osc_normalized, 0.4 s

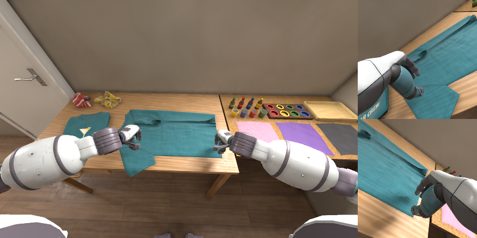R 483 -230 876, -1 0 -100, 100 -3 -1, 38, tips 21 29 154, 30 88 154, 6 87 155. L 481 229 924, 4 0 -100, -100 4 -4, 38, tips 21 -29 153, 30 -87 154, 6 -87 154. Base. Head 0 49. Camera 106 0 1545, 66 0 -75, 0 -100 0

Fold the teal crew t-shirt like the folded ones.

[-0.012, 0.001, -0.116, 0.000, 0.000, 0.000, 0.35, 0.000, 0.000, 0.000, 0.000, 0.000, 0.000, 0.000, 0.000, 0.000, -0.223, 0.011, -0.242, 0.001, 0.049, -0.006, 0.36, 0.000, 0.000, 0.000, 0.000, 0.000, 0.000, 0.000, 0.000, 0.000, 0.000, 0.000, 0.000, 0.000, 0.000]
